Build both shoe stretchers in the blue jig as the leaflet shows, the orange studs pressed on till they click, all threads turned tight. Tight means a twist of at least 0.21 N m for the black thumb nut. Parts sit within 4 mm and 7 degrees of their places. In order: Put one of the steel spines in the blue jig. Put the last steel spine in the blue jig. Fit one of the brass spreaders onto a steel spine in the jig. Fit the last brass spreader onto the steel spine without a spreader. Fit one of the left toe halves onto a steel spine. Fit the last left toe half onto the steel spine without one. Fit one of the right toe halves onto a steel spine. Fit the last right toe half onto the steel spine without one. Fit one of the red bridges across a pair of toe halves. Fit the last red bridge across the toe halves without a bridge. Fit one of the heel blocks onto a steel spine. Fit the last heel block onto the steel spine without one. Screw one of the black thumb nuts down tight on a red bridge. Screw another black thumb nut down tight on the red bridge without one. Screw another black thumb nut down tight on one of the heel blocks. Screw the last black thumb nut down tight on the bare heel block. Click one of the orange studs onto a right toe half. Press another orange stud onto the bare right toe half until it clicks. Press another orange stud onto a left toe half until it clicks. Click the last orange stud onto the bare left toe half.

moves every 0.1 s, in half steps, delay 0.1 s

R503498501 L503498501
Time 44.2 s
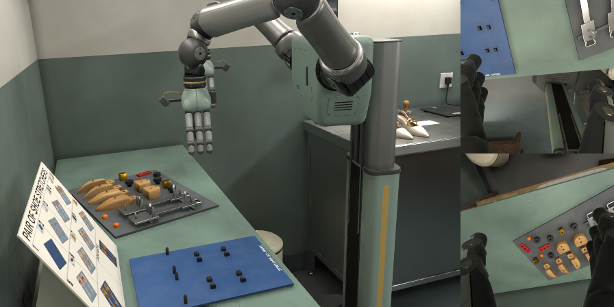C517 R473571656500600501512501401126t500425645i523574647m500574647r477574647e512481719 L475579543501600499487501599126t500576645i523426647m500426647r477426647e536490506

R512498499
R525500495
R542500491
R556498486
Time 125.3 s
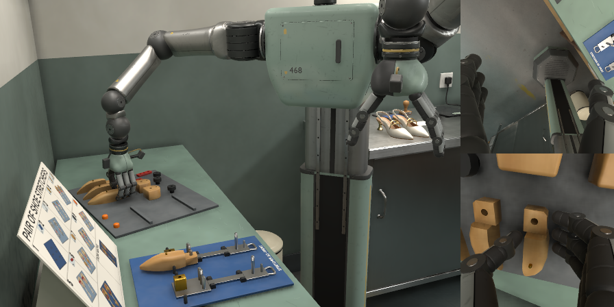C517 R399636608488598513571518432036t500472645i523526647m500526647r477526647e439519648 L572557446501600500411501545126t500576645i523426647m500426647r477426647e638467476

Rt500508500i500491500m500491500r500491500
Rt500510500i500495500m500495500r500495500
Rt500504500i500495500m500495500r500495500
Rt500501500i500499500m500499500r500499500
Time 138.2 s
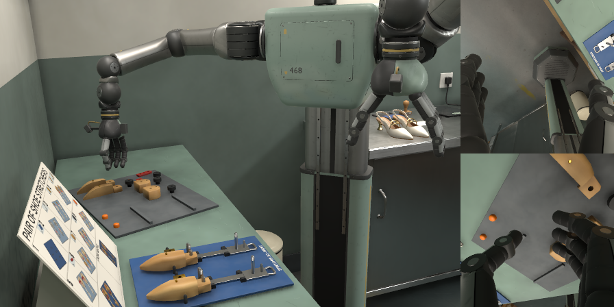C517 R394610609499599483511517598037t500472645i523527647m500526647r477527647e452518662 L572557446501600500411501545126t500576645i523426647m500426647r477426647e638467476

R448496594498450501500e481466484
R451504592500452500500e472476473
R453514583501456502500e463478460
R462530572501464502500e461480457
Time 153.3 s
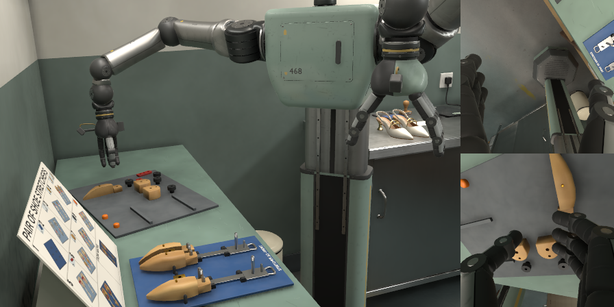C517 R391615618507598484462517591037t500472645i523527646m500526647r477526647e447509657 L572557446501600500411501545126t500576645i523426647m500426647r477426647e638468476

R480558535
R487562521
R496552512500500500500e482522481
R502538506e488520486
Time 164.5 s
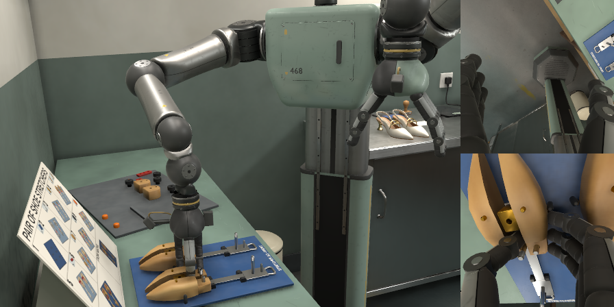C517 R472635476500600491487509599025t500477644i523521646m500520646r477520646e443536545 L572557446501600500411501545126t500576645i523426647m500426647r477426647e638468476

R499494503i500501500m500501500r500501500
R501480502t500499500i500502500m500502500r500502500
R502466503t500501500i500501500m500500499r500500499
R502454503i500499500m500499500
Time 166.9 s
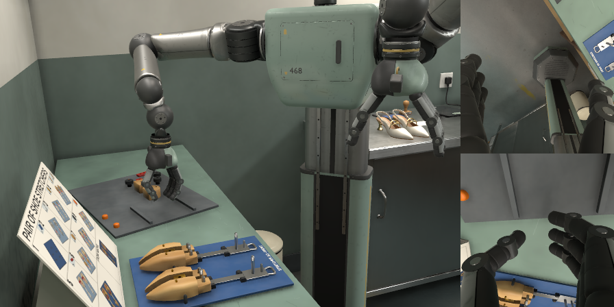C517 R442623567494600498586506550028t500476644i523522646m500522646r477522647e431519634 L572557446501600500411501545126t500576645i523426647m500426647r477426647e638468476

R468500602502538499500
R466502603500538500500
R468502602500538500500e559476579
R469502604500538500500e561480572
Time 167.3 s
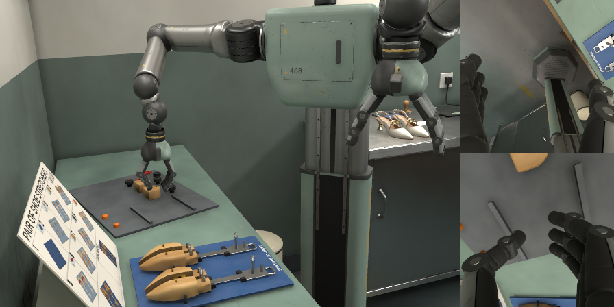C517 R435624589495600500597505523028t500476644i523522646m500522646r477522647e443513652 L572557446501600500411501545126t500576645i523426647m500426647r477426647e638468476

R468500602500538500500e561480565
R468500602499538498500e559478554
R469502604499538498500e555482545
R469502604502536499500e552488540
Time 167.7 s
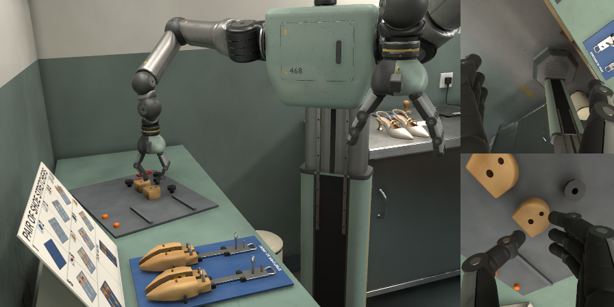C517 R427624612496600501600504494028t500476644i523522646m500522646r477522647e456508665 L572557446501600500411501545126t500576645i523426647m500426647r477426647e638468476

R468500602500536500500e546488532
R468502602500538500500e540490526
R470500601500538500500e534492521
R470502601500538500500e528496517
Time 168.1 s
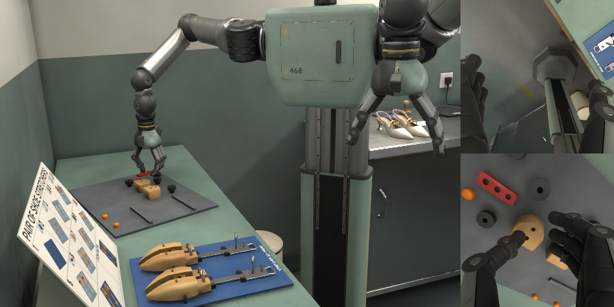C517 R420625634497600502594503467028t500476644i523522646m500522646r477522647e465506671 L572557446501600500411501545126t500576645i523426647m500426647r477426647e638467475

R469502604500538500500e520502511
R469502604499538498500e512502507
R470506601500536500500e505510504
R473514589500532500500e498518501
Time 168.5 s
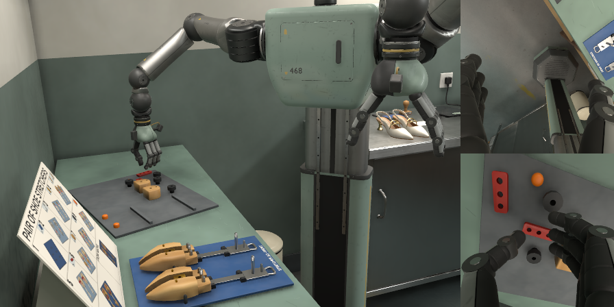C517 R413626656499600502581502441028t500476644i523522646m500522646r477522647e469507673 L572557446501600500411501545126t500576645i523426647m500426647r477426647e638468476

R479522575500528500500e491520497
R485526549500518500500e487522495
R493524524500510500500e491522497
R500514510e493510497
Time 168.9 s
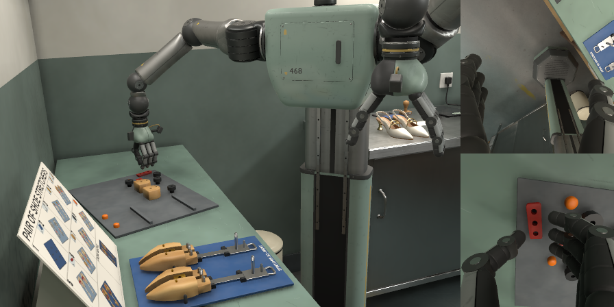C517 R409632668500600501571501430028t500476644i523522646m500522646r477522647e467511673 L572557446501600500411501545126t500576645i523426647m500426647r477426647e638468476

Re496502498
hold
R503498501501500502500
hold
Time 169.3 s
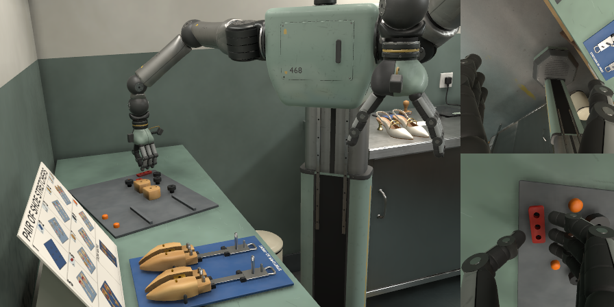C517 R409632668499600502571502429028t500476644i523522646m500522646r477522647e467512673 L572557446501600500411501545126t500576645i523426647m500426647r477426647e638468475

hold
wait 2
R504498499
R506498498
hold
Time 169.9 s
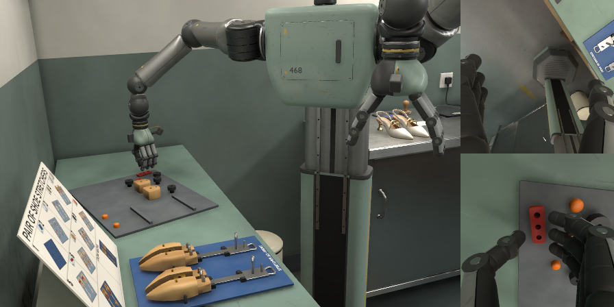C517 R409632668499600502571502430028t500476644i523522646m500522646r477522647e467512673 L572557446501600500411501545126t500576645i523426647m500426647r477426647e638467475

hold
hold
R500506500
R497514499
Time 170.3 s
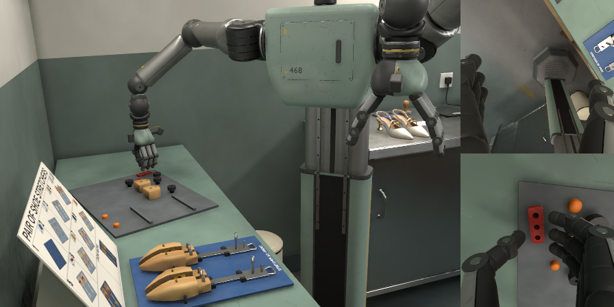C517 R409633668499600502571502429028t500476644i523522646m500522646r477522647e467512672 L572557446501600500411501545126t500576645i523426647m500426647r477426647e638467475

R499520498
R503522501
R501518502500500500500
R504512502
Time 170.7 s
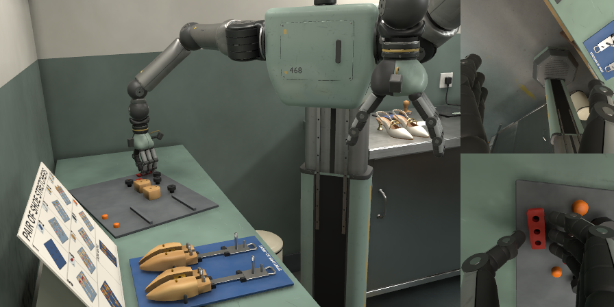C517 R409638668499600502571502429028t500476644i523522646m500522646r477522647e464515671 L572557446501600500411501545126t500576645i523426647m500426647r477426647e638467475

R503506501
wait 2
Rt500501500i500499500r500499500
Rt500504500i500496500m500496500r500495500
hold
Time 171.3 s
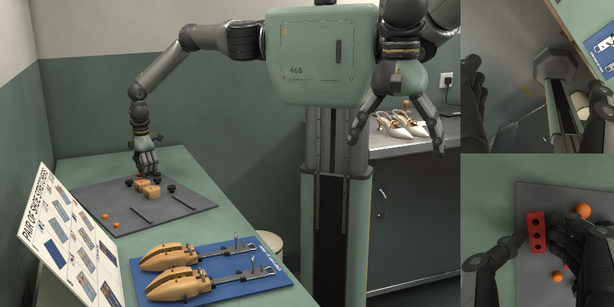C517 R409639667499600502571502430027t500477644i523521646m500521646r477521646e464515671 L572557446501600500411501545126t500576645i523426647m500426647r477426647e638467475

Ri500496500
R503498501t500504500i500496500m500496500r500495500
Rt500504500i500496500m500496500r500495500
Ri500496500
Rt500499500i500501500m500496500r500501500
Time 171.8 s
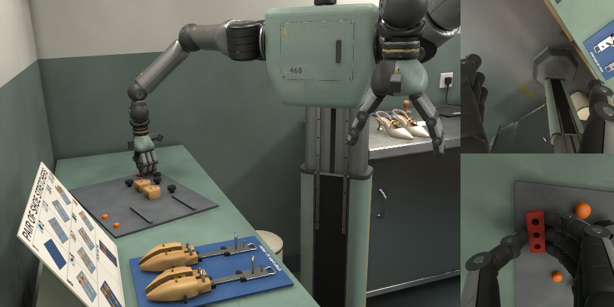C517 R409639667499600502571502430018t500480645i523517647m500517646r477516647e464515671 L572557446501600500411501545126t500576645i523426647m500426647r477426647e638467475

Rt500505498i500498499m500499499r500498499
Rt500515494i500493497m500494498r500492497
Rt500524489i500487495m500489496r500487495
Rt500525488i500487495m500488495r500486495
Rt500519492i500488496m500489496r500488496
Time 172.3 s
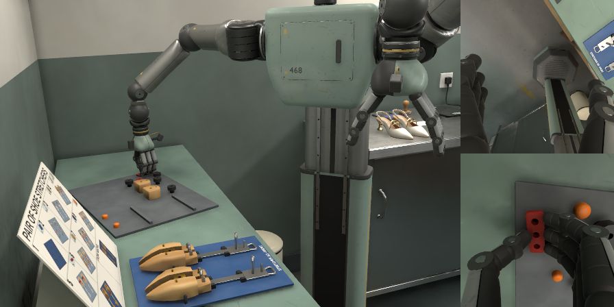C517 R409638667499600502571502429008t500487642i523513645m500513645r477513645e464515671 L572557446501600500411501545126t500576645i523426647m500426647r477426647e638467475

Rt500517492
Rt500518491r500490496
Rt500520490m500491497r500489496
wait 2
R503486501
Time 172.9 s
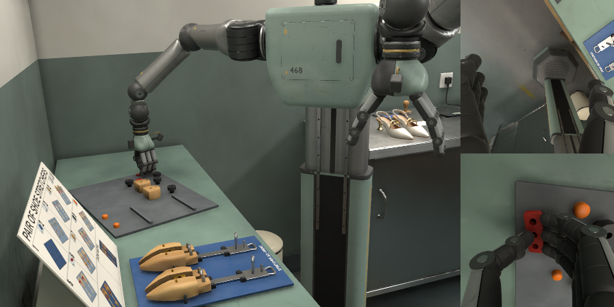C517 R409638667499600502571502429007t500487643i523512645m500512645r477512645e464515671 L572557446501600500411501545126t500576645i523426647m500426647r477426647e638467475

R503470498
R507456488500498500500t500521489i500490497e515476507
R512448475500494500500e522472511
R523450453501490502500e521474510
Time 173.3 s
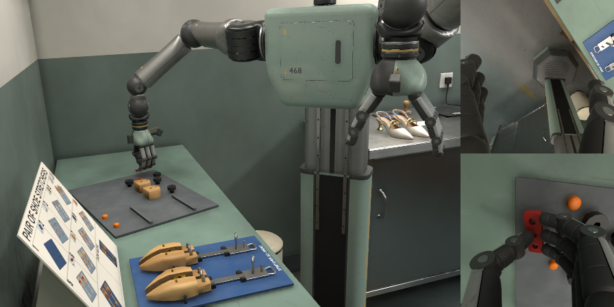C517 R410629663499600502573503432007t500486643i523511645m500511645r477511645e468510673 L572557446501600500411501545126t500576645i523426647m500426647r477426647e638468476

R531460428501486502500e517478508
R536474410501484502500
R537484402501482502500
R539492398502480503500
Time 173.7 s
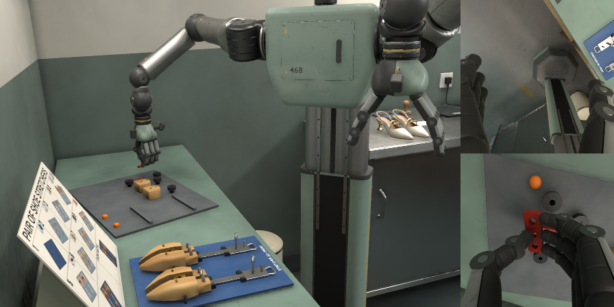C517 R417624646497600503580504440007t500486643i523511645m500511645r477511645e469506673 L572557446501600500411501545126t500576645i523426647m500426647r477426647e638467475

R542494399502480503500t500522488e480506489
R544494397499480503500e477512487
R541494397499482503500e465512480
R540496400501482502500e450516469
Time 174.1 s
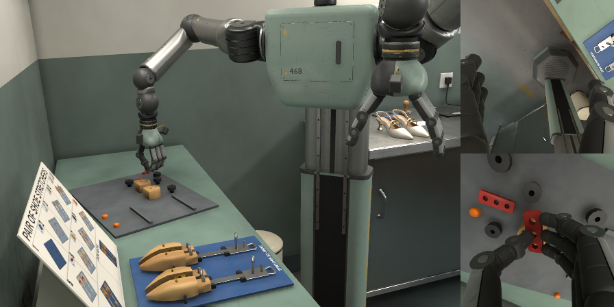C517 R425623624494600504588507453007t500486643i523511645m500511645r477511645e464508670 L572557446501600500411501545126t500576645i523426647m500426647r477426647e638468476

R541496397501480502500
R542496399499480503500
R540494400499482503500
R540494400502482503500
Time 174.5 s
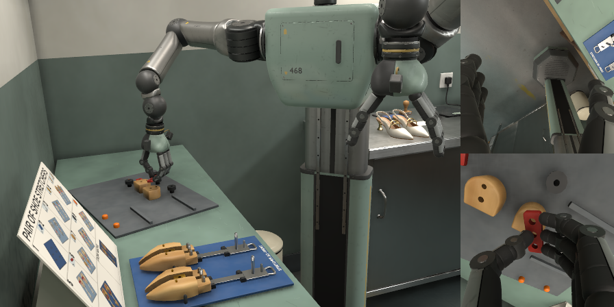C517 R433622601491600504594509466007t500486643i523511645m500511645r477511645e451511661 L572557446501600500411501545126t500576645i523426647m500426647r477426647e638468475

R541494397501480504500
R542496399499480503500
R542496399499480503500
R542494399501480504500
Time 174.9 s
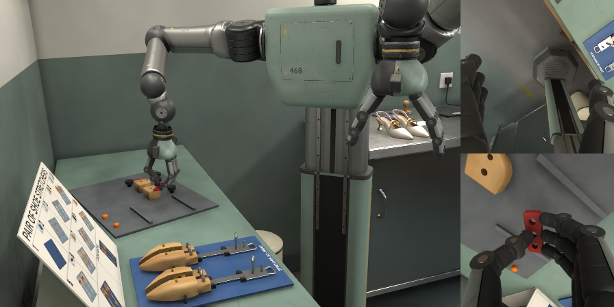C517 R442622579488599502597512480007t500486643i523511645m500511645r477511645e435517641 L572557446501600500411501545126t500576645i523426647m500426647r477426647e638468476

R542494399501480504500t500523487i500491497m500493498r500490497
R542494399501482504500
R540494400501482504500e468522357
R540494400499480503500e481508358
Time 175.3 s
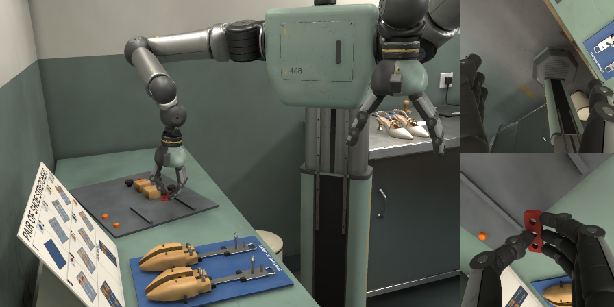C517 R450621556485599501599515495007t500487643i523512645m500512645r477511646e424524612 L572557446501600500411501545126t500576645i523426647m500426647r477426647e638467476

R540494400499480503500e491492359
R542496399499480503500e505476351
R541494397499480503500e514458354
R541494397499480503500e527452358
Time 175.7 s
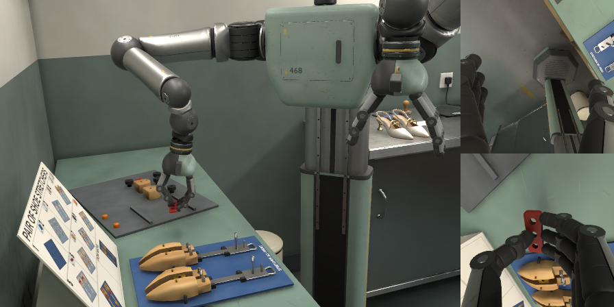C517 R458620534482598499598518510007t500487643i523512645m500512645r477512646e424519581 L572557446501600500411501545126t500576645i523426647m500426647r477426647e638467476

R540494400498480504500e539460369
R540498400498480504500e542482389
R539504405498482504500e544502405
R532514420497484502500e538512425
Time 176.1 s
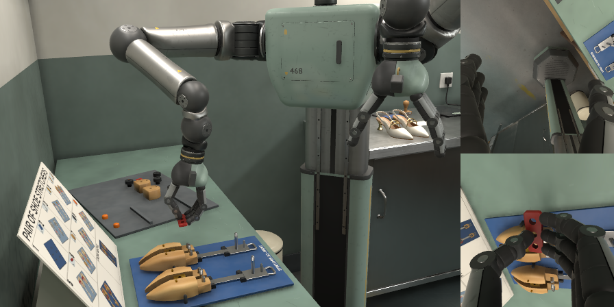C517 R467620511480598495595521523007t500487643i523512645m500512645r477512646e433514556 L572557446501600500411501545126t500576645i523426647m500426647r477426647e638467476

R526524436498486501500e534516440
R516528460498492501500
R508526483
R502516496
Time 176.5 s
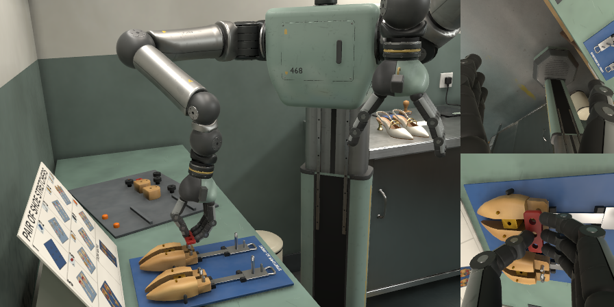C517 R470626501479598494593522529007t500487643i523512645m500512645r477512646e439517547 L572557446501600500411501545126t500576645i523426647m500426647r477426647e638467476

hold
hold
hold
hold
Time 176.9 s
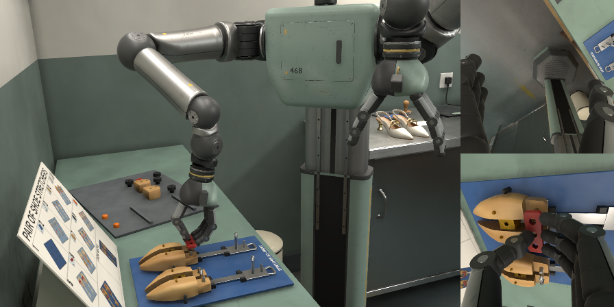C517 R470627501479598493593522529007t500487643i523512645m500512645r477512646e439518547 L572557446501600500411501545126t500576645i523426647m500426647r477426647e638467476

hold
R499500503
R498500504
hold
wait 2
